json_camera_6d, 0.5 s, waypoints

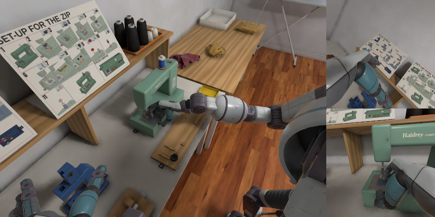R -47 64 1021, -59 74 32, -72 -66 21, 21, tips 24 29 133, 25 85 135, 9 56 79. L -205 151 399, -33 -42 85, 94 -15 29, 119, tips 21 13 152, 30 -130 154, 6 -130 154. Base. Camera 850, 1 -69 -72
{"right": {"position": [-0.047, 0.064, 1.021], "rotation": [-0.372, 0.108, -0.922, -0.719, -0.661, 0.213], "gripper": 0.021, "thumb": [0.024, 0.029, 0.133], "index": [0.025, 0.085, 0.135], "middle": [0.009, 0.056, 0.079]}, "left": {"position": [-0.205, 0.151, 0.399], "rotation": [-0.006, -0.895, -0.445, 0.944, -0.152, 0.293], "gripper": 0.119, "thumb": [0.021, 0.013, 0.152], "index": [0.030, -0.130, 0.154], "middle": [0.006, -0.130, 0.154]}, "base": [0.000, 0.000, 0.000]}

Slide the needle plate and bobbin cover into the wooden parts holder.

{"right": {"position": [-0.050, 0.060, 1.021], "rotation": [-0.428, 0.079, -0.900, -0.746, -0.594, 0.303], "gripper": 0.006, "thumb": [0.025, 0.035, 0.131], "index": [0.027, 0.075, 0.132], "middle": [0.009, 0.056, 0.079]}, "left": {"position": [-0.206, 0.151, 0.399], "rotation": [-0.007, -0.896, -0.445, 0.944, -0.152, 0.292], "gripper": 0.119, "thumb": [0.021, 0.013, 0.152], "index": [0.030, -0.130, 0.154], "middle": [0.006, -0.130, 0.154]}, "base": [0.000, 0.000, 0.000]}
